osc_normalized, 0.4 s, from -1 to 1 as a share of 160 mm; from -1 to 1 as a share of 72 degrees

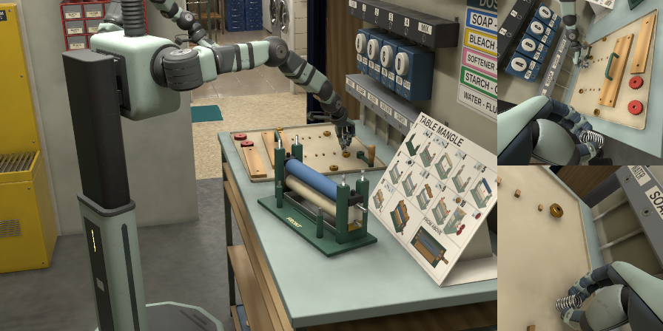R 680 -266 890, 3 -10 -99, 96 26 1, 14, tips 13 25 104, 20 52 105, 5 52 105, -8 34 55. L 489 217 1118, 10 5 -99, -49 87 -1, 11, tips 13 -26 104, 19 -50 105, 6 -49 105, -8 -36 48. Base. Camera -809 -1548 1605, 59 72 -38, 76 -64 -3

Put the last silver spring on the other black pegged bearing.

[0.002, -0.003, 0.114, 0.000, 0.000, 0.000, 1.00, -0.001, 0.012, 0.001, -0.003, -0.006, -0.007, 0.000, -0.006, -0.004, 0.000, 0.000, -0.008, 0.000, 0.000, 0.000, 0.000, 0.000, 0.000, 1.00, 0.000, 0.000, 0.000, 0.000, 0.000, 0.000, 0.000, 0.000, 0.000, 0.000, 0.000, 0.000, 0.000, 0.000, 0.000]
